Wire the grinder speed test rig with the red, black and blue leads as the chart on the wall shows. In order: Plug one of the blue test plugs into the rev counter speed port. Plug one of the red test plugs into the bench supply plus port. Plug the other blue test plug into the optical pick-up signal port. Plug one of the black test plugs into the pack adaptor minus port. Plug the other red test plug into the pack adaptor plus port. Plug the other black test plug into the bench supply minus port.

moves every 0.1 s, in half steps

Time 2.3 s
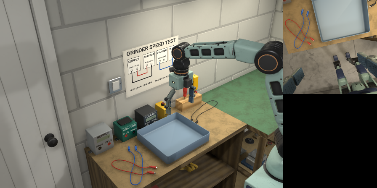C529 R536666525499600500578500563138e606585471

hold
B502502499
B506508498
B513516496
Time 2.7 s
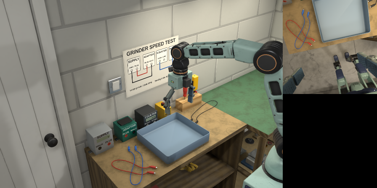C529 R534666526499600500578501563138e604585471

B519523495
B523527493
B526531492
B527532492
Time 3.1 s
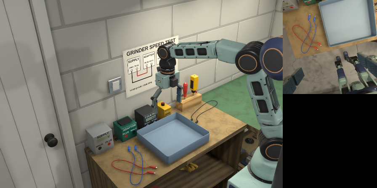C529 R519666528499600500579500561138e590585472

B526531492
B523528493
B519523494
B514517496
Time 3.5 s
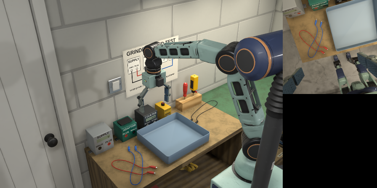C529 R505666531500600500581500559138e574585474

B508509498
hold
hold
hold
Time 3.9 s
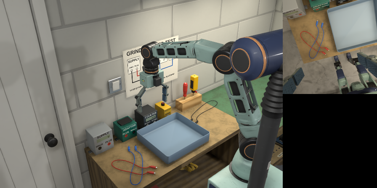C529 R504666531499600500581500559138e571585474

hold
hold
R501514504481500474460
R503534510466500454460
R493574523480500472460
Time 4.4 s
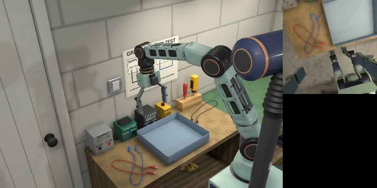C529 R505669532516598489580494559127e558592481

R496600531507500507460
R504612534526498531460
R497626541535498538460
R491634543533500534460
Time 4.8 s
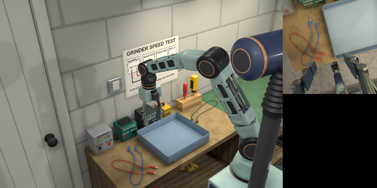C529 R504693540502600501581498559070e559591481

R493630541526500527466
R499622540520500518500
R499608536513500510500
R497580525
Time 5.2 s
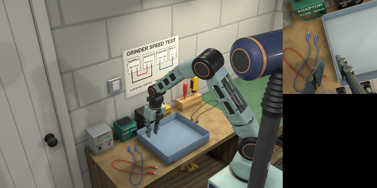C529 R503720549489598515581500559036e554595485

R498548516
R501522506502500502500
hold
hold
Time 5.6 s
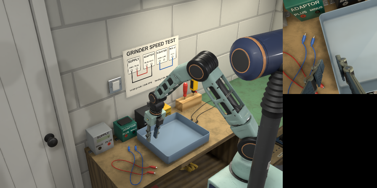C529 R503726551488598517581500559036e552598488

hold
R497518504
R495536509
R493552509
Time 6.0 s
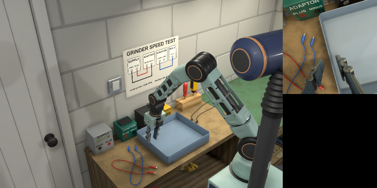C529 R502730551488598517581500559036e550600490

R495556509
R499550504
R500538502
R500520500
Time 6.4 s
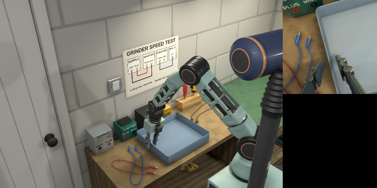C529 R501741553488598516581500559036e545606495

hold
hold
R500500500500500500464
R500500500
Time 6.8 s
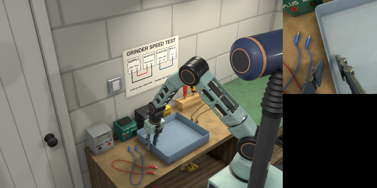C529 R501741553488598517581500559034e545606495

hold
hold
hold
hold
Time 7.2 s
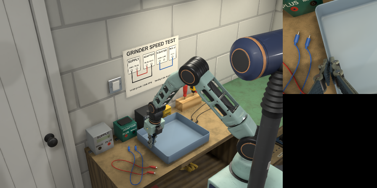C529 R501741553488598517581500559003e545606495

hold
hold
R507498489
R516498480
R523498471
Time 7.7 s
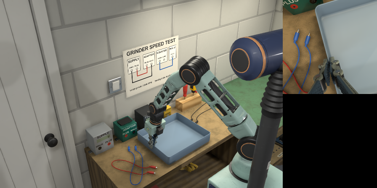C529 R503741550488598517580500559003e546605494

R524498469
R521498471
R517498476
R512498484
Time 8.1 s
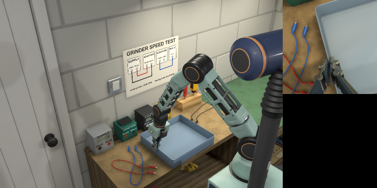C529 R507741544488598517581500559003e548602491

hold
hold
hold
R500500500500500500522
hold
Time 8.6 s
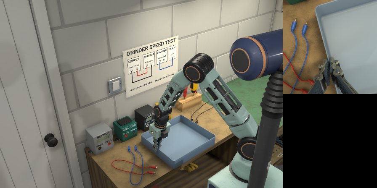C529 R508741544488598517581500559004e549601491

hold
hold
hold
hold
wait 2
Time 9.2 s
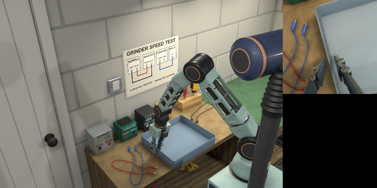C529 R508741544488598517581500559028e549601491

R500488500
R500470500e507486477
R496444499502506500500e513476462
R486428504502516500500e514474454
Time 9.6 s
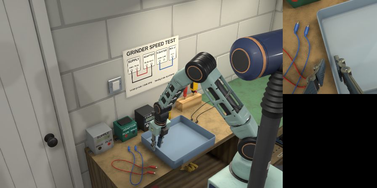C529 R507734543488598517582500558028e551598487

R453436524502532502500e483500458
R417458543504546501500
R394484554506554499500
R396504552506554501500
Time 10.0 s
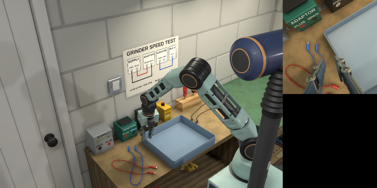C529 R492724551493597522595499531028e541604480

R413526543504544501500
R438544532504528501500
R468546518504514501500
R493534507
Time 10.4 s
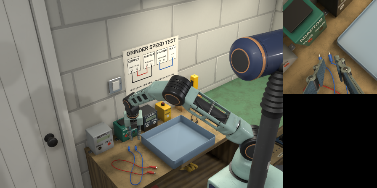C529 R478732558499597526600499507028e527620481

R500518502
hold
hold
hold
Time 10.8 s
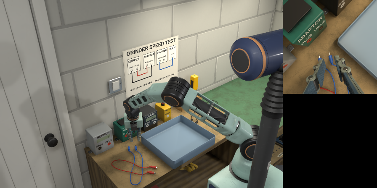C529 R478734558498596526600500507028e527621481

R502518498
R501538496
R499554496498500500500
R500558498
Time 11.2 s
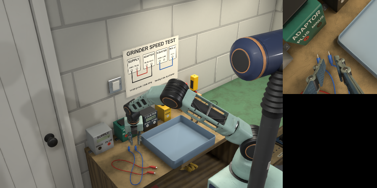C529 R478740557498597526600500507028e525624482

R502552500
R500538500
R498518500
R498504500
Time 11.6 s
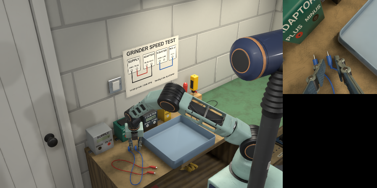C529 R478750557498597525600500507028e523629484

hold
hold
R500500500500500500472
hold
hold
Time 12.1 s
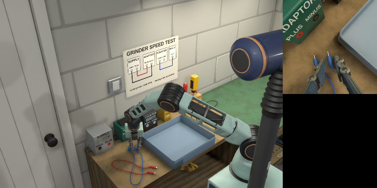C529 R478750557498597525600500507020e523629484

hold
hold
hold
R500498500
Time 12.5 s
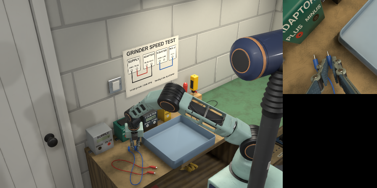C529 R478750557498597525600500507012e523629484

R500486500
R500468500500498500500
R502438502500490502500
R511418507500478500500
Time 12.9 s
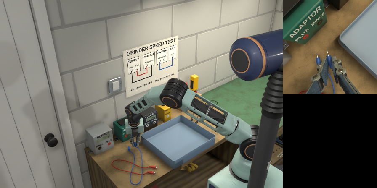C529 R478740558496597526599501513012e525624483

R540416527498466500500
R573436547498456498500
R593462563498450500500
R602482570498450500500
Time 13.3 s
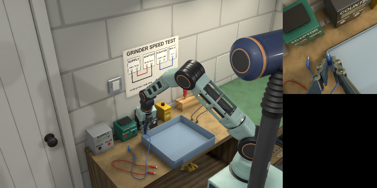C529 R494728568488597523590501544012e541609492

R593498567498460500500e569478570
R574506561500472500500
R538514544
R507516527
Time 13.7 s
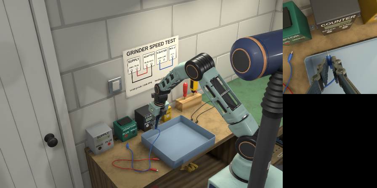C529 R507729579484597520581501559012e552606505

R498512514
hold
hold
R500500500500498500500
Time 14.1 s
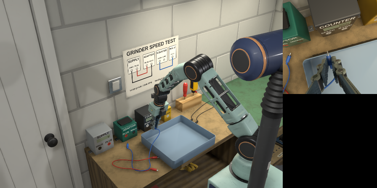C529 R507731581485597520581501559012e551608506

hold
hold
hold
hold
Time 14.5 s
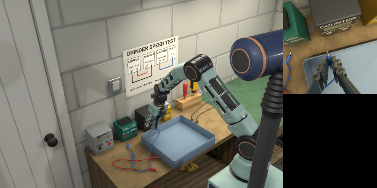C529 R507731581485597520580501559012e551608507

hold
R496500513
R489502526
R487504538
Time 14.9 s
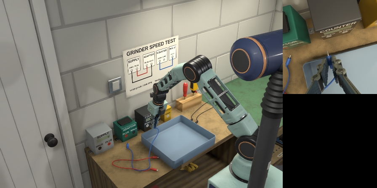C529 R506731585485597520581501559012e551610508

R486506546502500500500
R485512544
R487518538502500502500
R491526523
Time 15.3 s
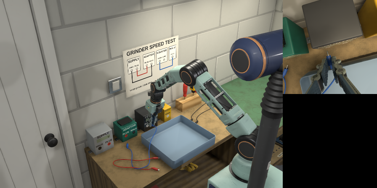C529 R503733593485597520581500559012e548617514

R497530510
R498532502
R498530502
R497522504
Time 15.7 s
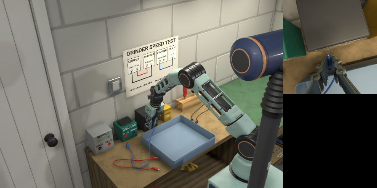C529 R502740594484597521580500559012e547621517

R497510506
R493500509
R492498513
R488500518
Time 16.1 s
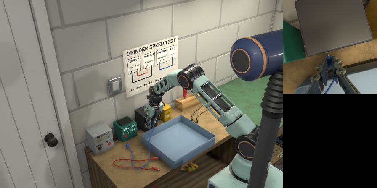C529 R501741596485597520580500559012e546623518

R486500520
R486500520
R485498522
R484498520
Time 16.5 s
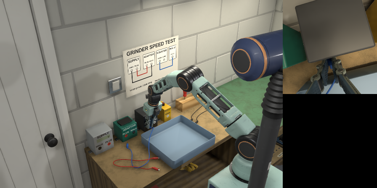C529 R500741598486597519581500559012e546626519

hold
hold
R497498504
R501500496
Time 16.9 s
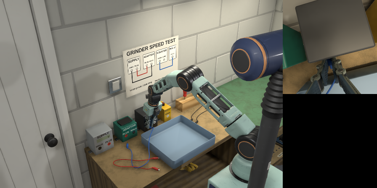C529 R500741598485597520581500559012e546626519

R503500496
hold
hold
R500500498
R500500500500500498516
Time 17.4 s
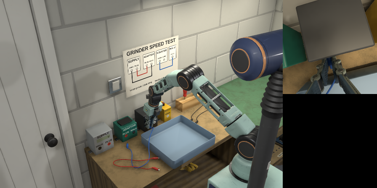C529 R500741598484596521581500559012e546624519

hold
hold
hold
hold
hold
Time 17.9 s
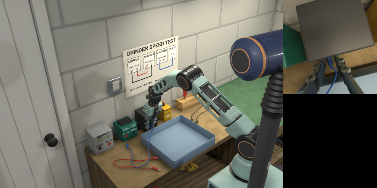C529 R500741598485597521580500559028e546625518

R500486500
R501468494500502500493
R503450473500514502500
R504444451500528502500
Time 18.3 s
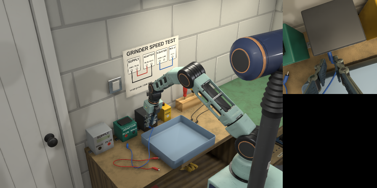C529 R500735595485596522583500556022e546620515

R500460437502550500500
R499480430502570500500
R499496426502578498500
R501498427504580498500e435514401
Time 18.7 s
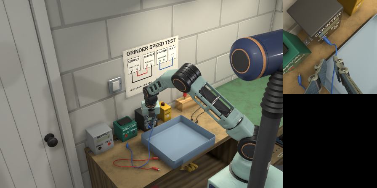C529 R500729579498596528600501506021e538614497

R501500427504582498500e435526403
R499500426504580498500
R499500428504580498500
R499500428501580496500
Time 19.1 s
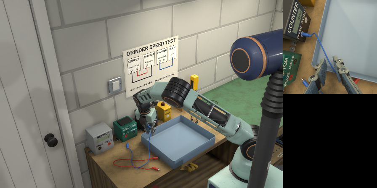C529 R500729563515595526586501448021e527619478

R499502426501580496500
R499502426501578496500
R499502426501578496500
R499502426501578496500
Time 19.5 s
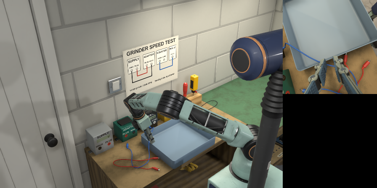C529 R500729546530594514542500409021e521627468

R498508424501572496500
R497512428500558498500
R498522454500532498500
R500526482
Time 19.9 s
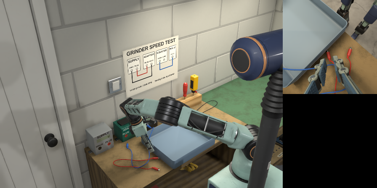C529 R499732534534594504510501400021e518631463

R501518496498502500500
hold
R500500500
hold
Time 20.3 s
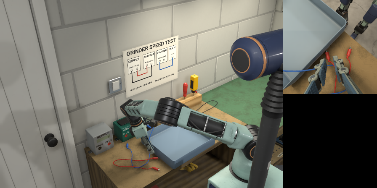C529 R499734534534594503509500400021e518632464

R500502500
R502510502500498502500
R504524503501498506500e498506498
R507540505500498512500e498504502
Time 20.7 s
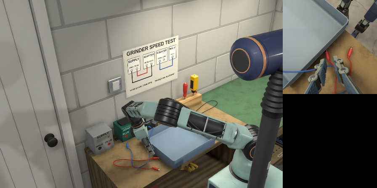C529 R500738534531595503510500400021e518633463

R509552505498498516500
R509548507498498512500
R509538507
R509530507500500502500
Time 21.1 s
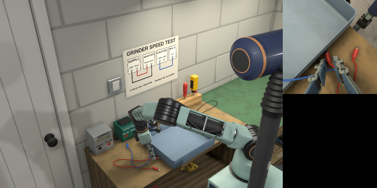C529 R502748536525597502511499401021e517634466

R509522505
R504512503
hold
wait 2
R500498500500500500479
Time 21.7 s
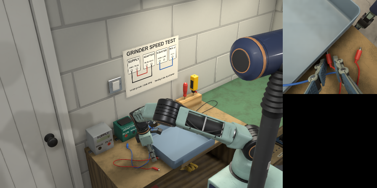C529 R503750536524597502511500401021e517635467

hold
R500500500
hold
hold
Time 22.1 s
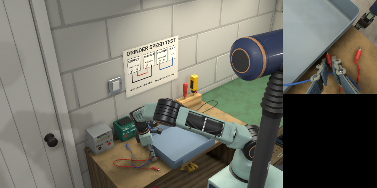C529 R503750536524597502511500401012e517635467

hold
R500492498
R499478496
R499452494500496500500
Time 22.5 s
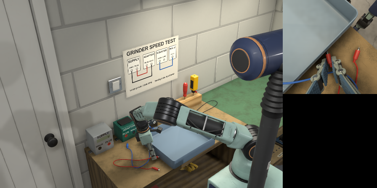C529 R503746536524597502511500401012e518633466

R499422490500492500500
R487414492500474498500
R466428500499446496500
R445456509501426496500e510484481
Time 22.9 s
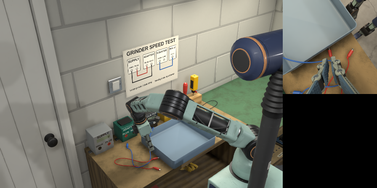C529 R498730535523597509538500408004e523623462

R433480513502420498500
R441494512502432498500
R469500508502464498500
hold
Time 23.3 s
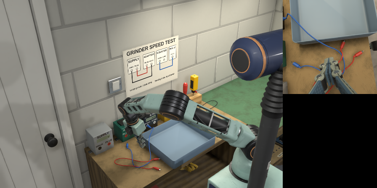C529 R488729537520596519571500429000e523623461

R500500500
R500500500500500500500
R500500500500500500521
R507504495500508500500
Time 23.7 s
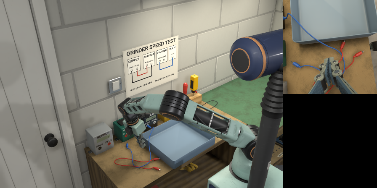C529 R488729537520596519571500429004e523623461

R517510490500518500500
R528518484500538500500
R538522479500558502500
R544522478500568502500
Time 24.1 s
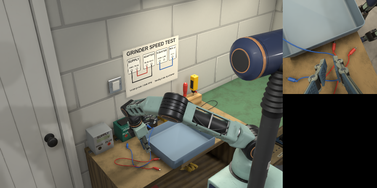C529 R495733533524596512544500410021e522625460

R551522486498570500500
R542516499498552500500
R532506512500528500500
R517500510500510500500
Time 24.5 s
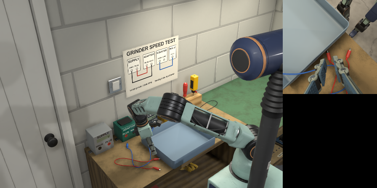C529 R503735533526597504514500401021e521626462

R507500505
R500500502500500500500
hold
hold
R500514500
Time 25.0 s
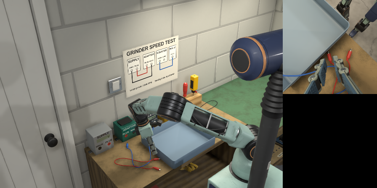C529 R503735534526597503513500401021e521626463

R502532502
R502548504
R504556503
R502550504e486530504
